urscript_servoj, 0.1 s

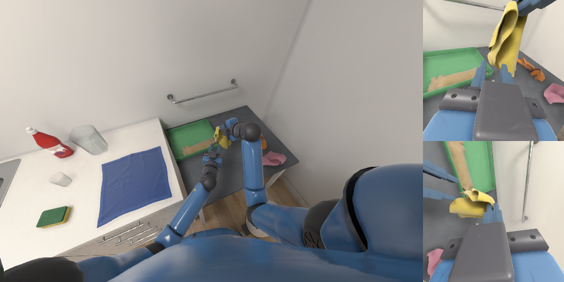R joints 0 10 128 16 -88 -103, 587 -157 1082, 74 27 -61, 58 21 79, 2. L joints -44 1 98 -55 -31 55, 549 -113 974, 93 -33 -15, -33 -94 0, 32. Torso joints 693. Base. Head -10 52. Camera 104 -13 1611, 60 -11 -79, -17 -98 0
servoj([0.0036, 0.1813, 2.2330, 0.2762, -1.5342, -1.7985]) # right
rq_move(249) # right
servoj([-0.7763, 0.0247, 1.7061, -0.9580, -0.5390, 0.9532]) # left
rq_move(169) # left
set_torso([0.693])
set_base([0.000, 0.000, 0.0000])
set_head([-0.1758, 0.9092])

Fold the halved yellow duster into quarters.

servoj([0.0030, 0.1808, 2.2335, 0.2761, -1.5330, -1.7988]) # right
rq_move(244) # right
servoj([-0.8079, 0.0527, 1.6594, -1.0994, -0.5977, 1.1012]) # left
